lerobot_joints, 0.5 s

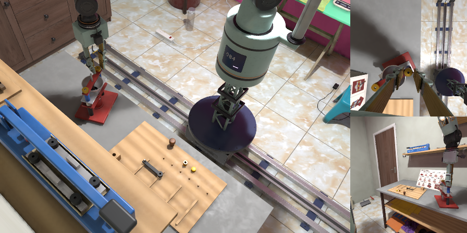R joints 33 45 105 1 29 65, 677 -413 220, 1 0 -100, -99 14 -1, 38. Torso joints 273. Camera 1284 482 1262, -49 -34 -80, -65 76 7
{"j1.pos": 32.7, "j2.pos": 45.5, "j3.pos": 104.8, "j4.pos": 0.7, "j5.pos": 29.5, "j6.pos": 64.7, "grip.pos": 22, "t1.pos": 273.2}

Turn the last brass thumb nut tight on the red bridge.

{"j1.pos": 32.7, "j2.pos": 45.4, "j3.pos": 105.0, "j4.pos": 0.7, "j5.pos": 29.1, "j6.pos": 19.1, "grip.pos": 22, "t1.pos": 273.2}
